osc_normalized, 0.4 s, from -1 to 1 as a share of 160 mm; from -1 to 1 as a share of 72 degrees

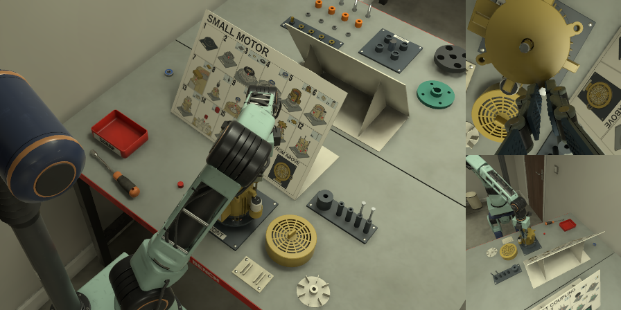R 504 104 180, 0 -1 -100, 69 72 0, 9. Base. Camera -240 -492 1458, 46 42 -78, 69 -73 1

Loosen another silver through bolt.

[-0.001, 0.000, 0.007, 0.000, 0.000, 0.272, 0.66, 0.000, 0.000, 0.000]
